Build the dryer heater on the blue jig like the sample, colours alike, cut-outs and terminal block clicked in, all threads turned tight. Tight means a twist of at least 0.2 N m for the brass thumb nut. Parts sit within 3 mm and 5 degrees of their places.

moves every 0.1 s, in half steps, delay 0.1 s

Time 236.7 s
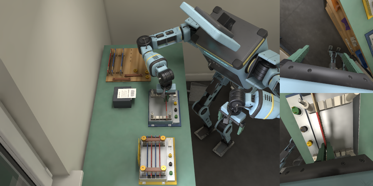C549 R515849536501600500400501504005e486796607 L591812461499600500435499576110e666774451

R500502500
hold
R500502500500500500510
R500502500500500500508
hold
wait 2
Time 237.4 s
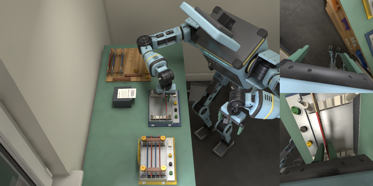C549 R515849535501600500400501504015e486796607 L591812461499600500435499576110e666774451

hold
hold
hold
R500482500
R499462502
R492446510
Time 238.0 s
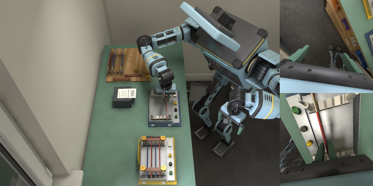C549 R515848536501600500400501504013e486795607 L591812461499600500435499576110e666774451

R484440525500500500505
R463450551
R447466574
R437480586e488490600
R436490589e496490604
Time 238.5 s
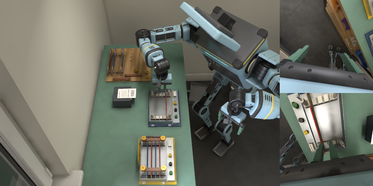C549 R508835546501600500400501504018e484790618 L592812461499600500435499576110e666774451

R436496591502502500500
R434498591
R434502589
R434500589
R434498591
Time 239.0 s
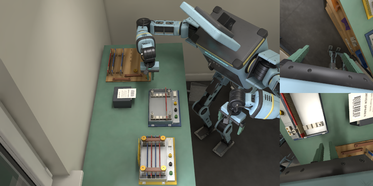C549 R490833571501600500400501504018e486789646 L591812461499600500435499576110e666774451

R434498591
R434498589
R434498589
R434498589
R436498589
